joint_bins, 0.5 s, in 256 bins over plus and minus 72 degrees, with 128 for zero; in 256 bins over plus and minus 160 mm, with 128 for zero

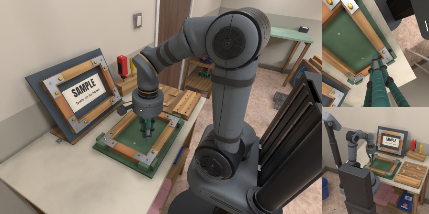R joints -79 89 3 125 -17 61 57, 344 103 89, 0 -1 -100, -99 -12 0, 11. Torso joints 700. Base. Camera 124 487 582, 32 -72 -62, -89 -46 7

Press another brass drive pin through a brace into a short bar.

120 117 135 128 131 119 150 0 128 128 128 128
